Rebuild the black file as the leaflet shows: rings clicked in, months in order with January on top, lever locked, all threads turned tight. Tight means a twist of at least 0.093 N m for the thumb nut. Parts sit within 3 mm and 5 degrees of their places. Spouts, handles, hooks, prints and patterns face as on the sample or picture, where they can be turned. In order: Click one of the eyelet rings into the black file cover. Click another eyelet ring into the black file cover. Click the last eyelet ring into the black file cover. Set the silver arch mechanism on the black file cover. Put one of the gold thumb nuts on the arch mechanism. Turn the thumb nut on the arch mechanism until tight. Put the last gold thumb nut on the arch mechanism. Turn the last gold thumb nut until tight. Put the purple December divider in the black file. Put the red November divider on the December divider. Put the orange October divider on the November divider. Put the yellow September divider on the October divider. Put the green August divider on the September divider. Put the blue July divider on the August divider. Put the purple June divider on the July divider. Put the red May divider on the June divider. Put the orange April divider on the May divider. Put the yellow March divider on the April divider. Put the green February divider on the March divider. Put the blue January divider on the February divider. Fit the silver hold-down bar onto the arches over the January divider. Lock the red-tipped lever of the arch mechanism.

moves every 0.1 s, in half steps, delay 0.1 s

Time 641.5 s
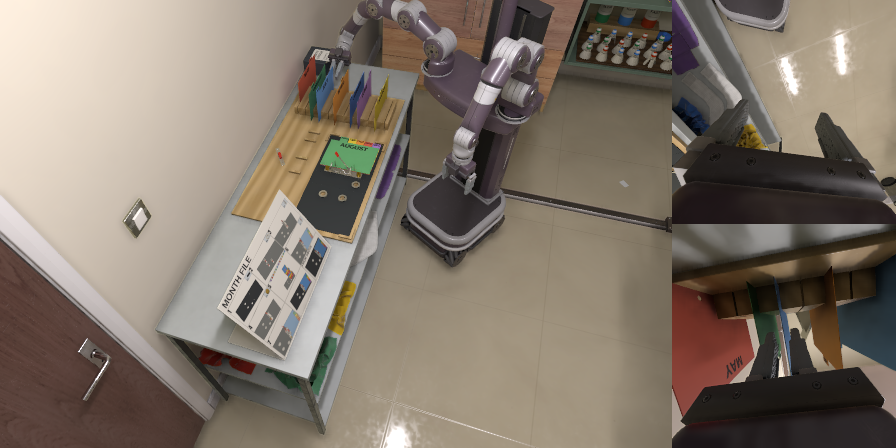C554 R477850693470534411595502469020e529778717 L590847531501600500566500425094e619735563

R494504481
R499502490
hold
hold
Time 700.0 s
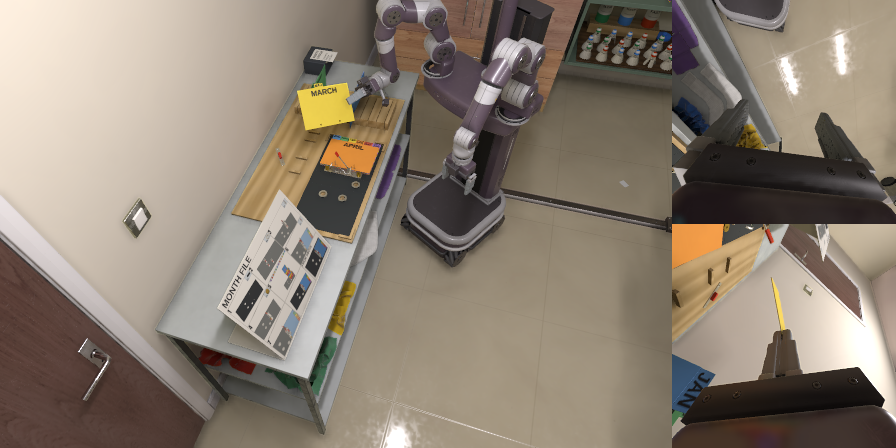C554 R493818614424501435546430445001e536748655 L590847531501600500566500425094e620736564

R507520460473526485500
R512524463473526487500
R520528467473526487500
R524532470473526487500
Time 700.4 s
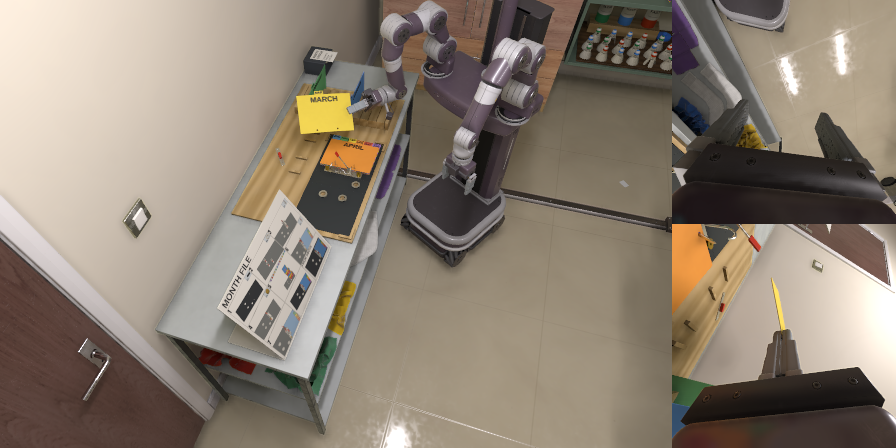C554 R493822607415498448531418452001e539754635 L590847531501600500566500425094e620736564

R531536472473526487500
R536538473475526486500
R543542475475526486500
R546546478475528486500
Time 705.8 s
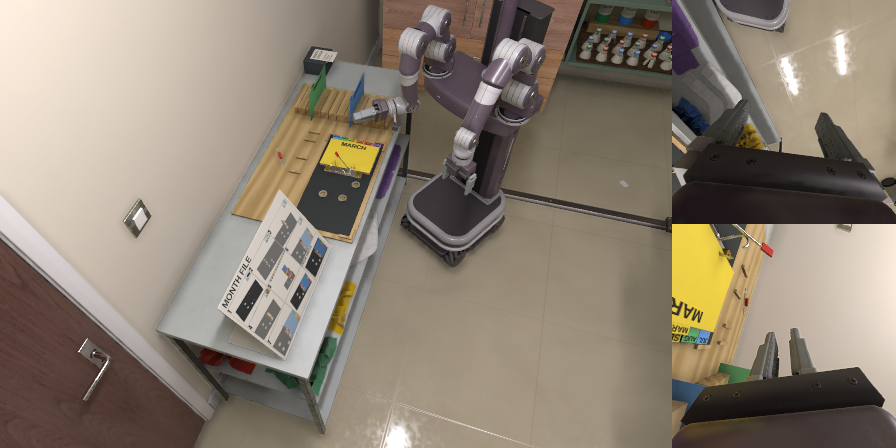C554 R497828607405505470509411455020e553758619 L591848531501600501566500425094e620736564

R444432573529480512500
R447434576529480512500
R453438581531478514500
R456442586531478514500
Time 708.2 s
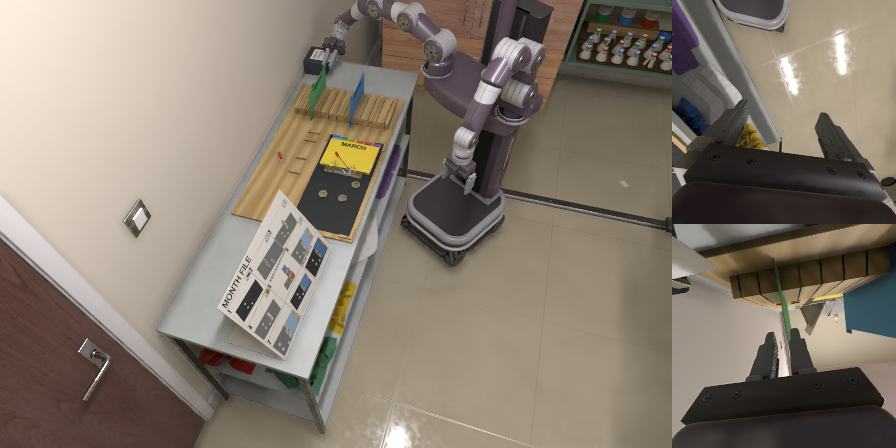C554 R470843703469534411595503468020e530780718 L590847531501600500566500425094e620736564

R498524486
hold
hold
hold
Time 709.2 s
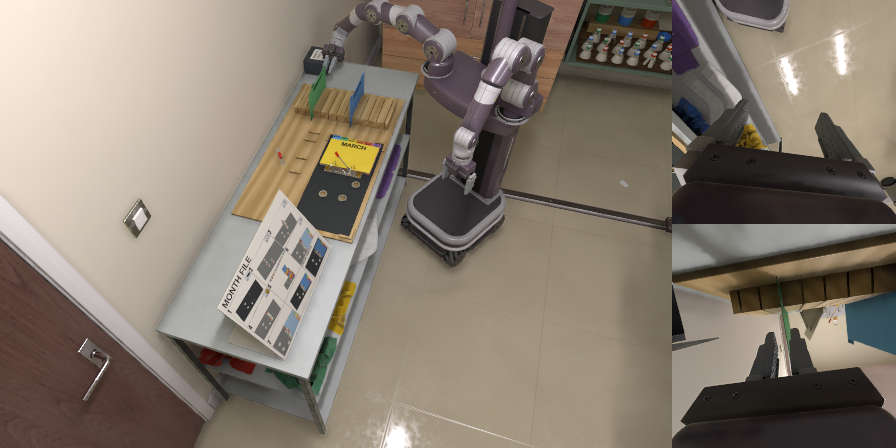C554 R469848700469534411595503468020e528785717 L590847531501600500566500425094e620736564

hold
R503498497
R501500489
R498502480500498500500
R495506474
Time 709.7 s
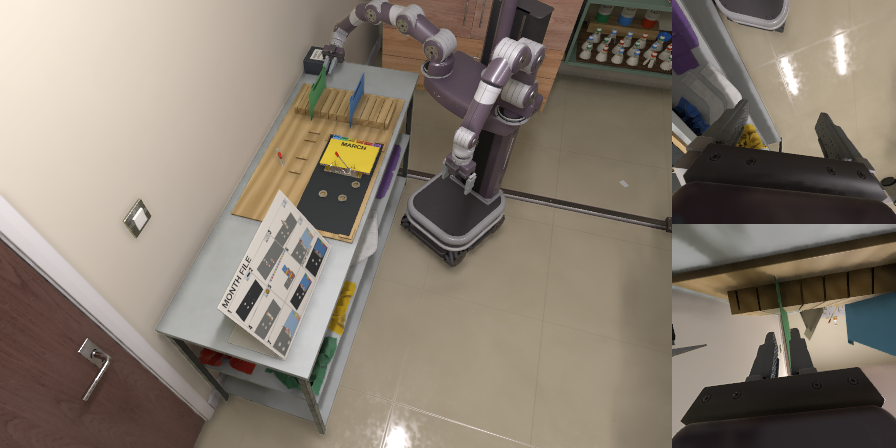C554 R469849699469534411595503468020e528784717 L590847531501600500566500425094e620736564

R493508471
R494506473
R496504480
R499502490
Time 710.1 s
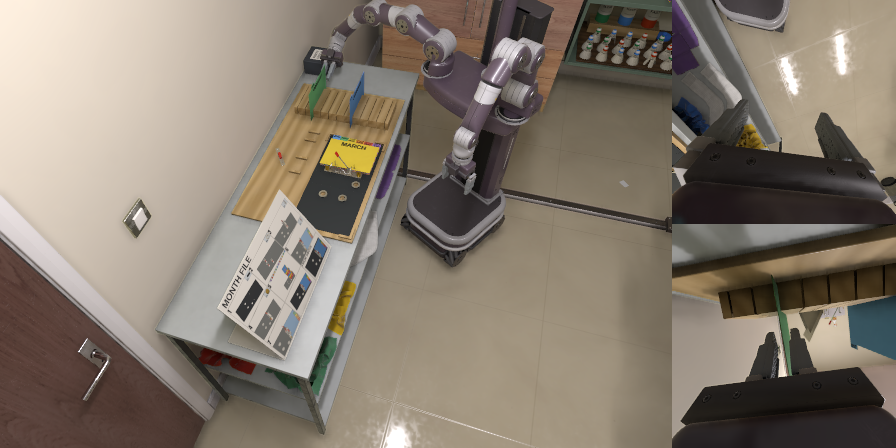C554 R467850693470534411595503469020e526784714 L590847531501600500566500425094e620736564

hold
hold
R504498499500500500480
hold
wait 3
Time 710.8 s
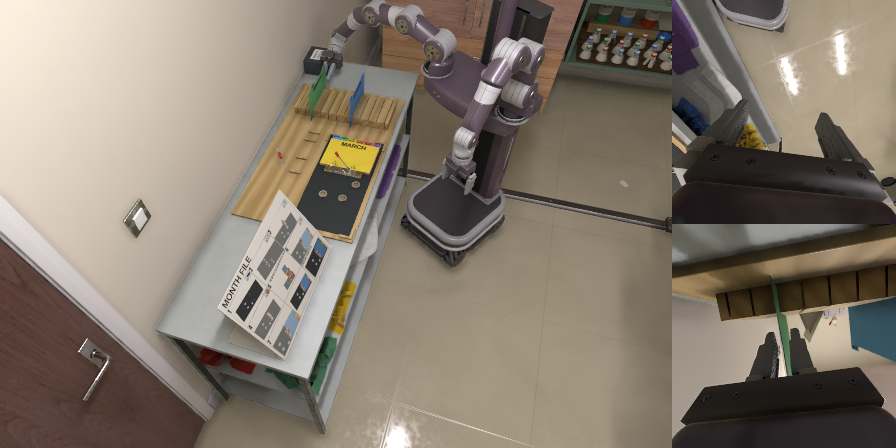C554 R467851693470534411595503469020e525784714 L590847531501600500566500425094e620736564

hold
hold
hold
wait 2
R502480499
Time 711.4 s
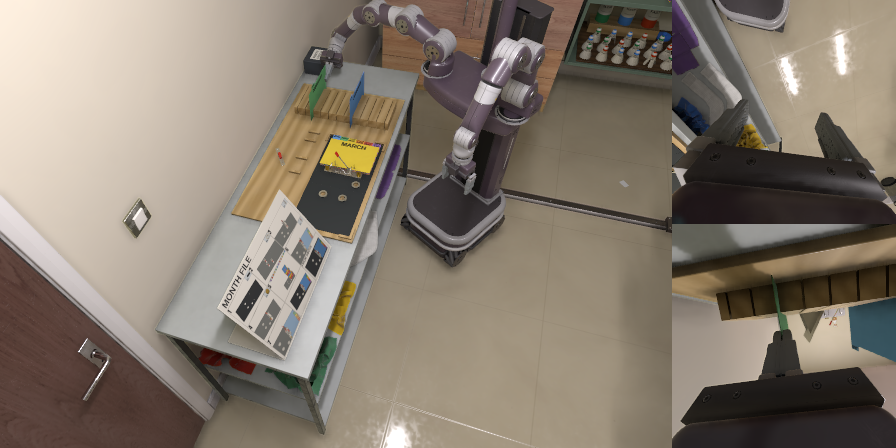C554 R467851693470534411595503469000e525784714 L590847531501600500566500425094e620736564

R502460499
R504434499
R503416497498500499500
R499402482493506498500
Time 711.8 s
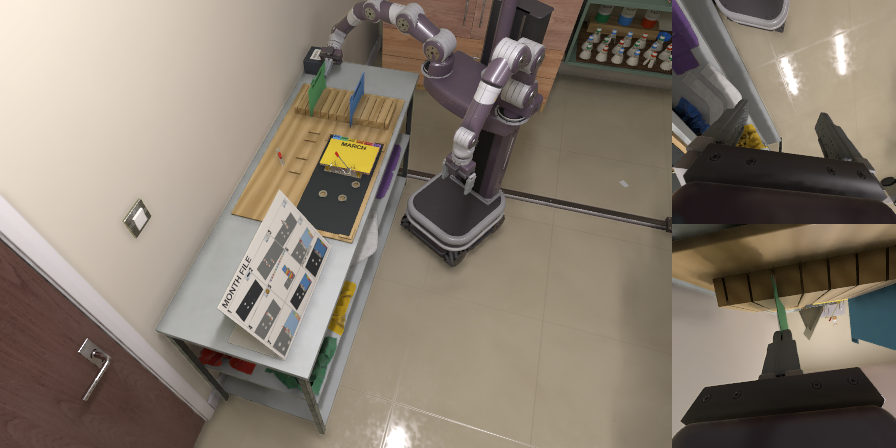C554 R467844692470534411595503469000e526778713 L590847531501600500566500425094e620736564

R494400460488514495500
R495404439485522492500
R495410426482526489500
R497420420480528487500
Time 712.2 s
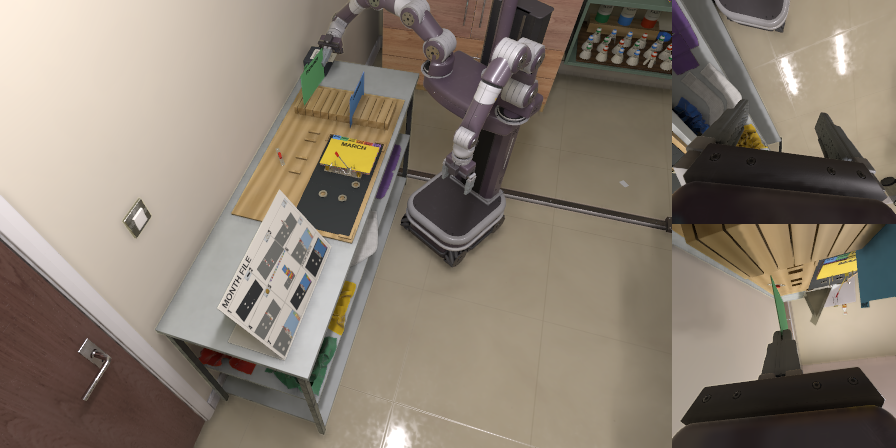C554 R466824685462530412591497459001e530760707 L590847531501600500566500425094e620736564

R499430417478528488500
R502440416475528486500
R504448415475528486500
R508456414475528486500
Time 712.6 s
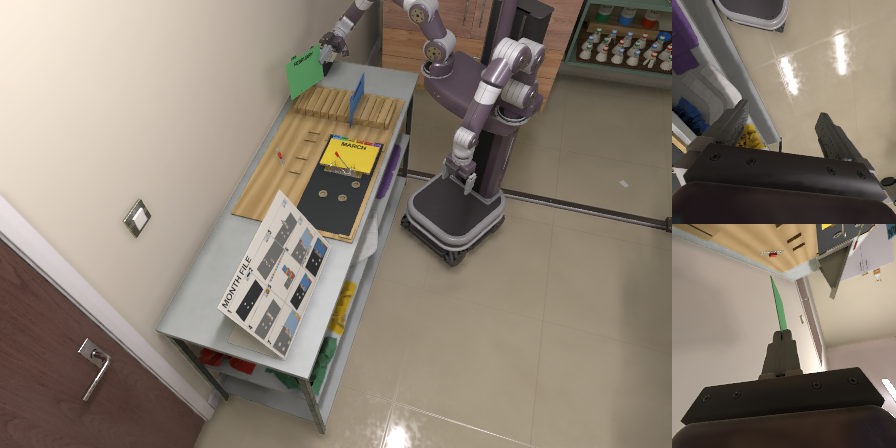C554 R465809668446521418580480443001e536745694 L590847531501600500566500425094e620736564

R513464415475528486500
R517472416475526486500
R521480417475524486500
R526490419473524487500
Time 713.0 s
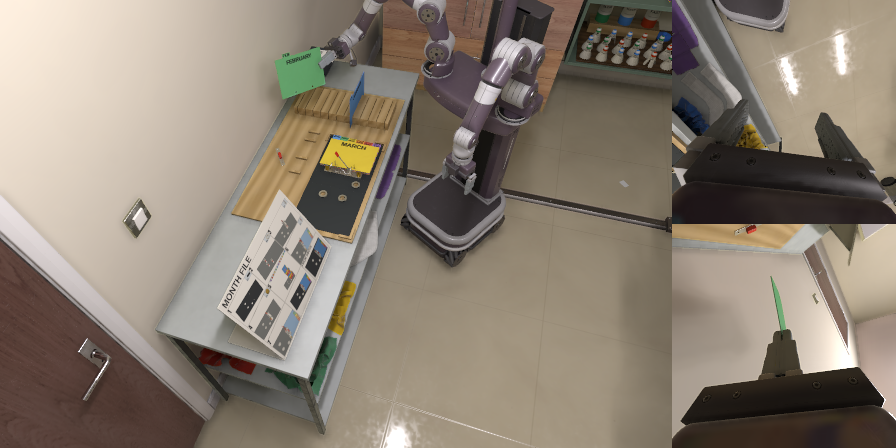C554 R467802650432513428563462433001e543736680 L590847531501600500566500425094e620736564

R529496423473524487500
R532504426473524487500e505494440 Le500502500
R537512429471524488500
R541522434471524488500
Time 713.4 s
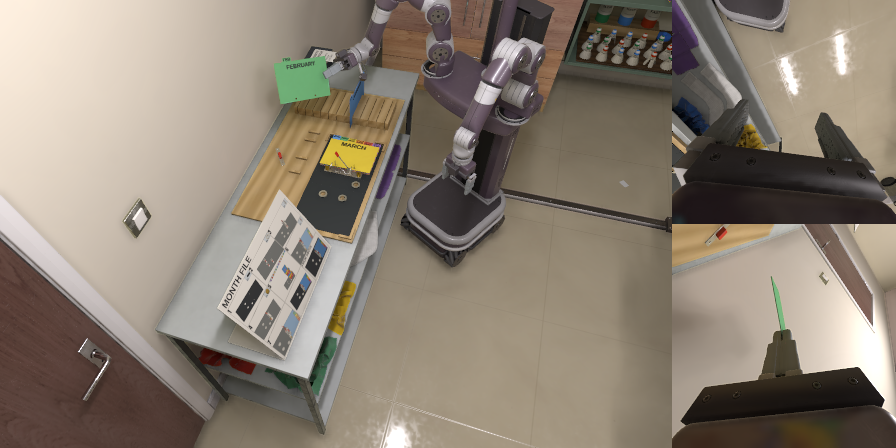C554 R472801633421508440546443432001e546733668 L590847531501600500566500425094e620736564

R544528437471524488500
R548534438470522490500
R551540441470522490500
R553546445469522488500
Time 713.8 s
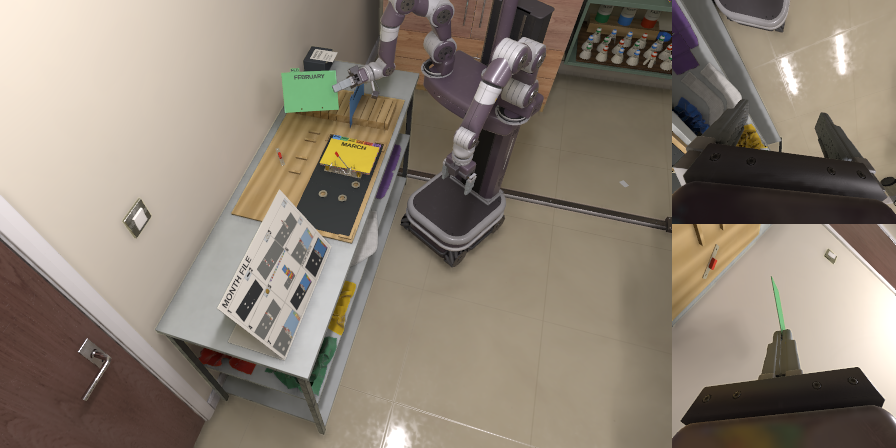C554 R481807619412504453529426439001e546737651 L590847531501600500566500425094e620736564

R556552448469522488500
R561558451470522490500
R562564455470522490500
R562568457470522490500
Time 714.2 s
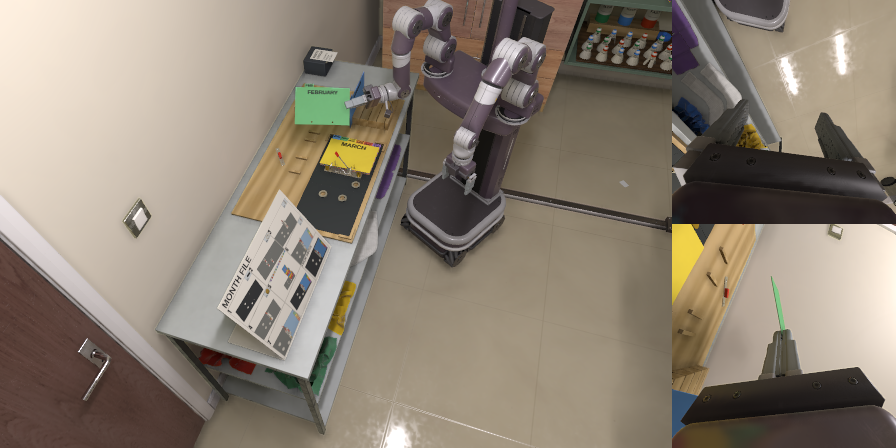C554 R493818608405503467513412453001e551748629 L590847531501600500566500425094e620736564

R565572460470524490500
R566578462471524492500
R563582465471522492500
R554582465472520491500
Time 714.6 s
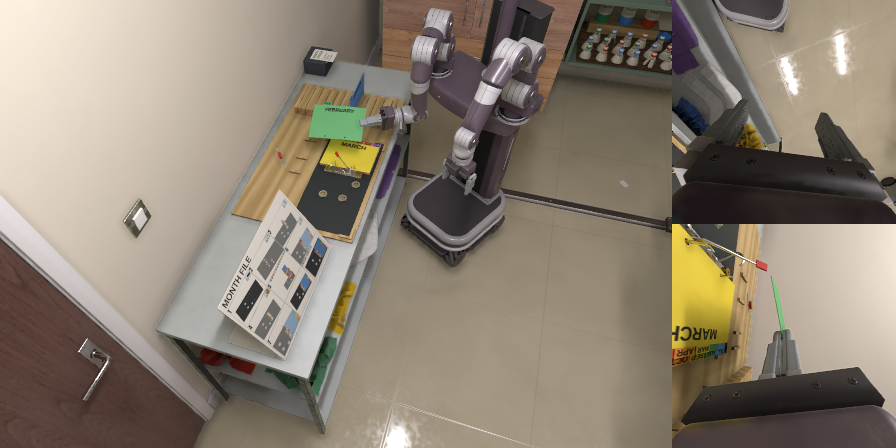C554 R506834599401503484501404473001e565763610 L591847531501600500566500425094e620736564

R545580468477518492500
R528562475484512494500
R512542484491506497500
R504520493497502497500
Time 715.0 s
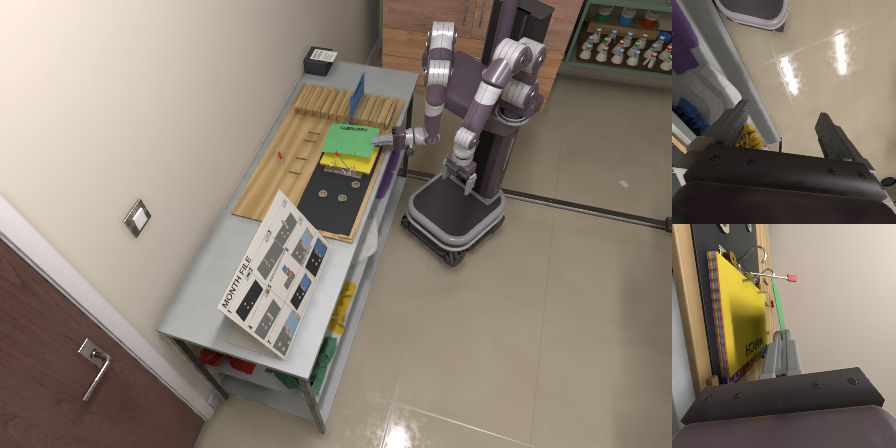C554 R516850592400506496495401490001e575778601 L591848530501600501566500425094e620736564

hold
hold
hold
hold
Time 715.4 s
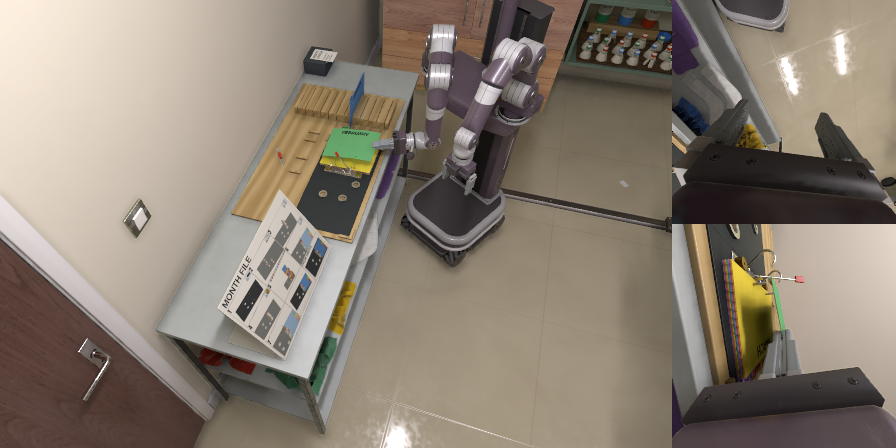C554 R516853591400507497493401491001e576780600 L591848531501600501566500425094e620736564

hold
R499498504
R498500507
hold
hold
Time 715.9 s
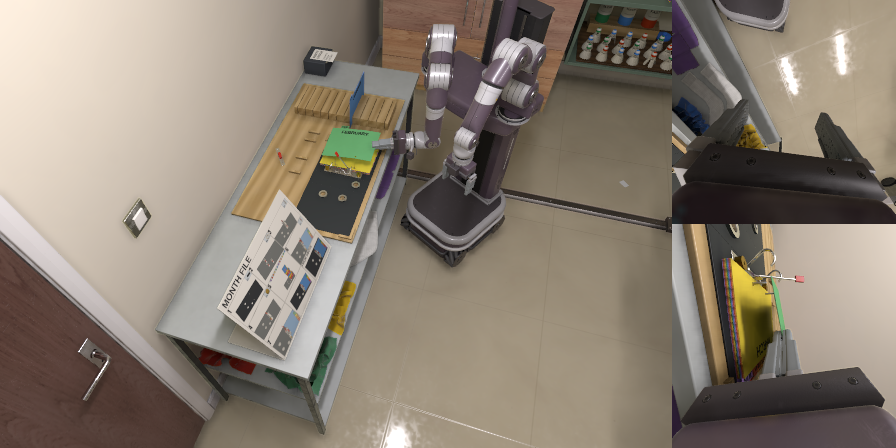C554 R516853591400507497493401491001e575780600 L591848531501600501566500425094e620736564

hold
R496498487
R490500472500498500500
R490502472
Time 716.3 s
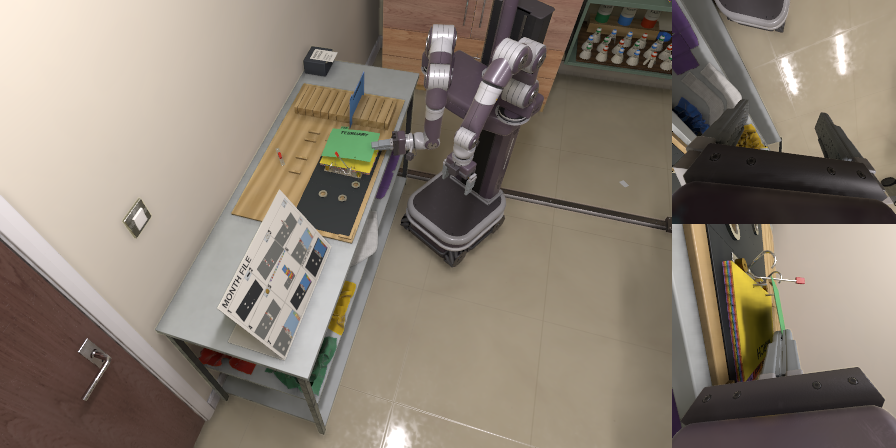C554 R515853589400507497493401491001e575780600 L591847531501600501566500425094e620736564

R494502481
R497506490
R499510498
R501512502
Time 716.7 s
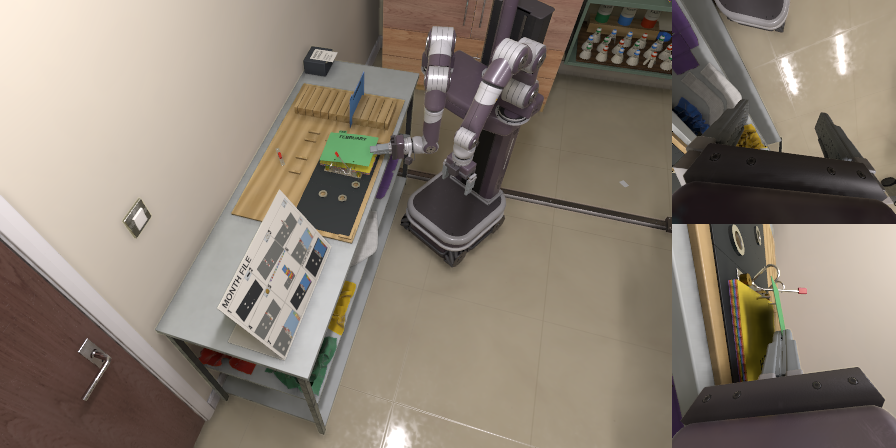C554 R514854585400507496493401491001e574782599 L591848531501600501566500425094e620736564

R501514502
R501516502
R501518502
R501516502496498495500
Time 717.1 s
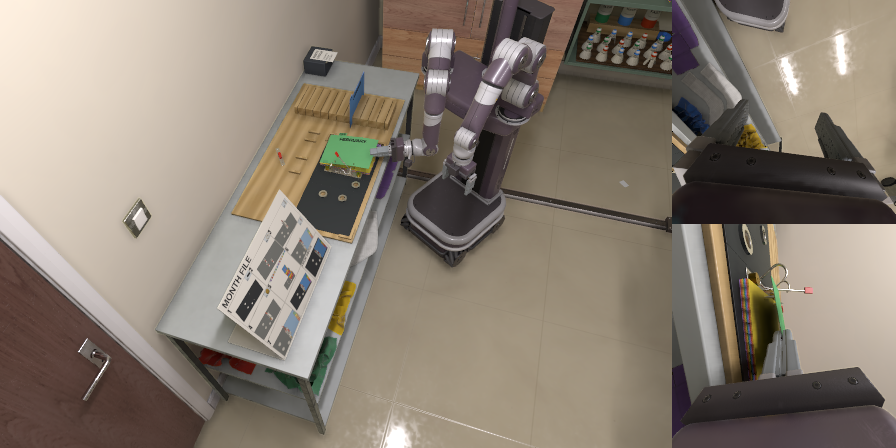C554 R514858585400507496493401491001e574785598 L591848531501600501566500425094e620736564

R502512501495498489500
R502508499
R500502500
hold
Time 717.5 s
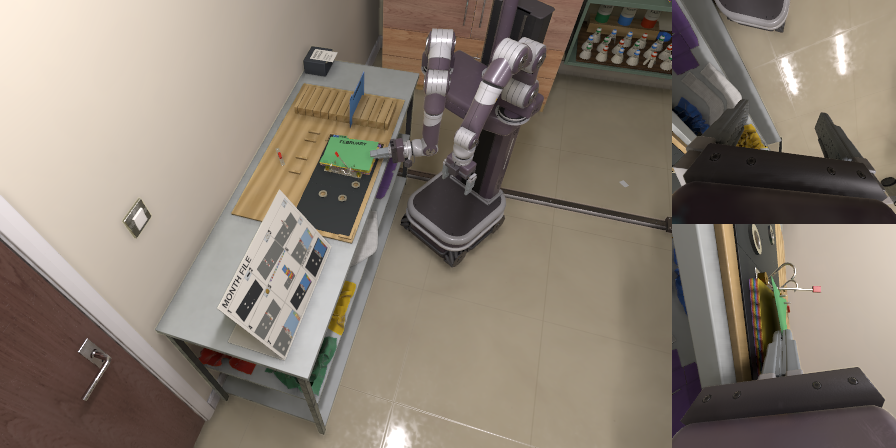C554 R514860585401511496489401493001e574786598 L591847531501600501566500425094e620736564

hold
R501498502500500500510
R501498502500500500509
hold
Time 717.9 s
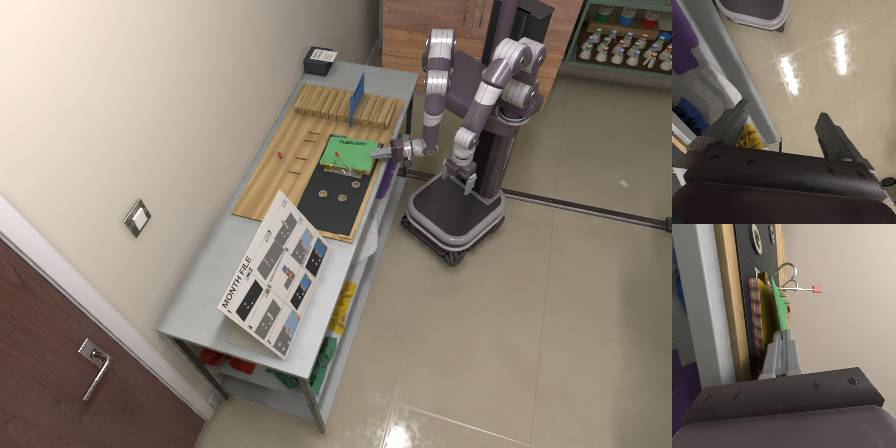C554 R514860585401512496489401493010e574786598 L591848531501600501566500425094e620736564

R501498502
R503498503
R514498506
R531498512
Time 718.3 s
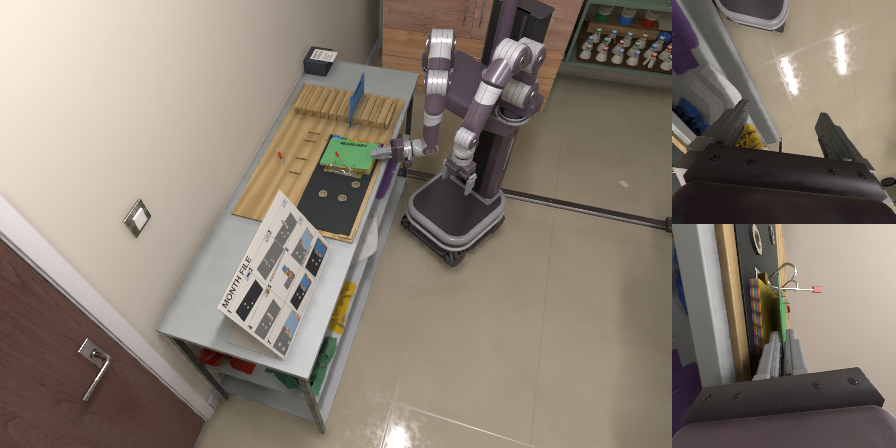C554 R514860585401512496489401493009e574785598 L591848531501600501566500425094e620736564

R544498516
R545494520502498499500
R513470523509492502500e507470502 Le500502500
R472444527516484504500
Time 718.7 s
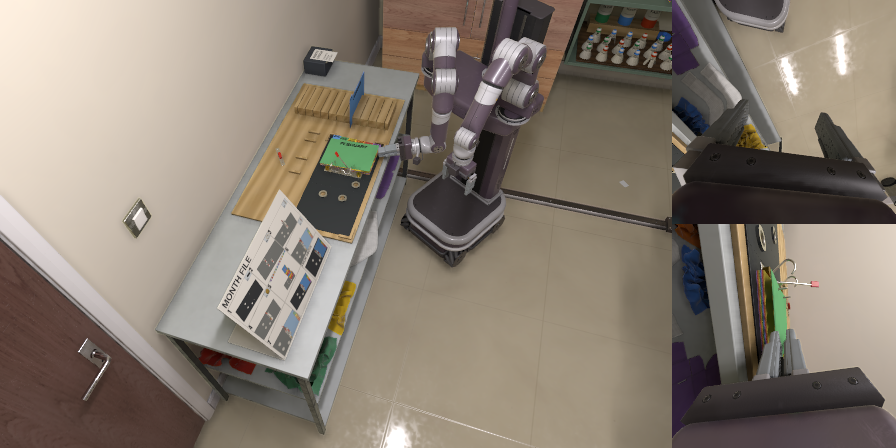C554 R523859588401512494489401491009e581784598 L591848531501600501566500425094e620736564

R443432532520478505500
R427428536525476507500
R426428540528476509500
R430430546529476508511
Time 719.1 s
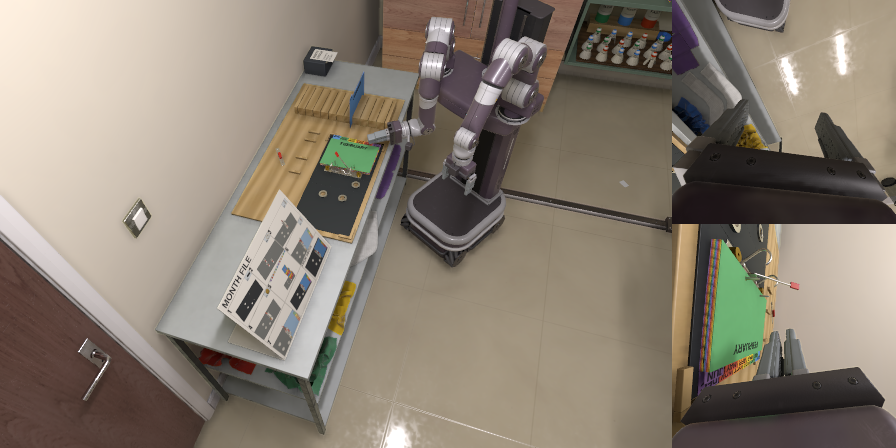C554 R512847594402511482494403476009e569772604 L591848531501600501566500425094e620736564

R437432550529476508500
R442432552530476510500
R447434555529476512500
R453438560529476512500
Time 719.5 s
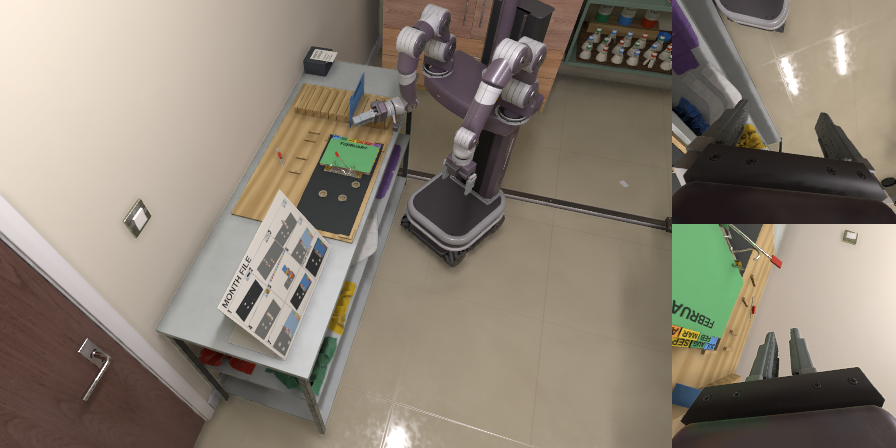C554 R497831605407511465507412453020e551757620 L591848531501600501566500425094e620736564

R460440564528476510500
R468442568531476512500
R475446572529476514500
R483450576529478512500
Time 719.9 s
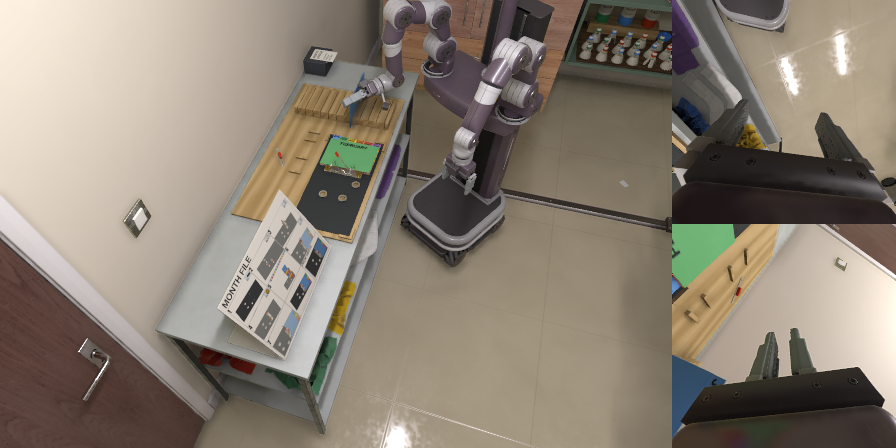C554 R489819618413513452523425438020e542744644 L590847531501600501566500425094e620736564

R490454580529478512500
R497456582527476515500
R505462586528474517500
R511470588527476515500
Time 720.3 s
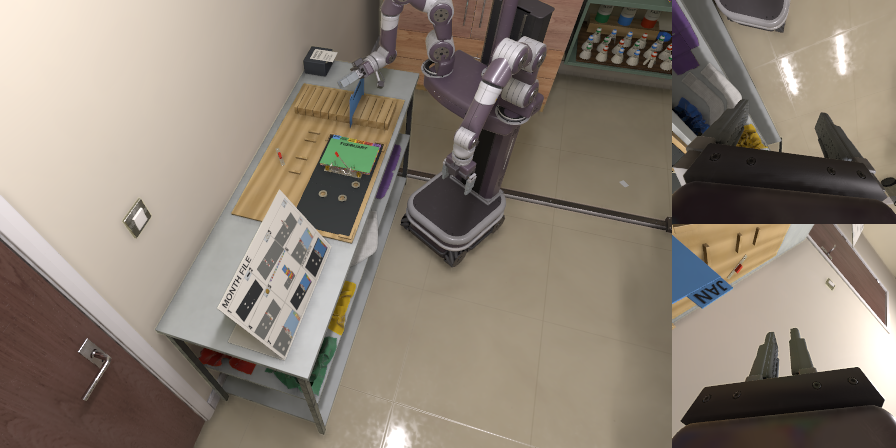C554 R487810635421515441541442430020e547734667 L590847531501600501566500425094e620736564

R518478589525476515500
R524482589525474515500
R529490592523474516500
R533500592523474516500
